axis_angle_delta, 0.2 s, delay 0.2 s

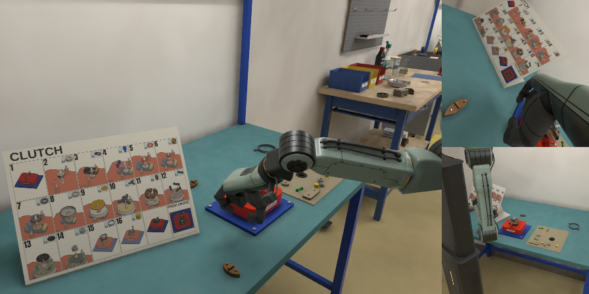R 340 300 86, 13 -15 -98, 86 50 4, 22, tips 22 27 128, 23 85 130, 8 52 89, -13 48 79. Base. Camera -276 692 587, 81 -43 -39, -46 -89 3

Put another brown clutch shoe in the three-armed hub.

position: -6.2 5.5 -3.3; rotation: 0.17 0.13 -0.98 9.1; thumb: 0.0 0.0 0.0; index: 0.0 0.0 0.0; middle: 0.0 0.0 -0.1; ring: 0.0 0.0 0.0
base: 0.0 0.0 0.0
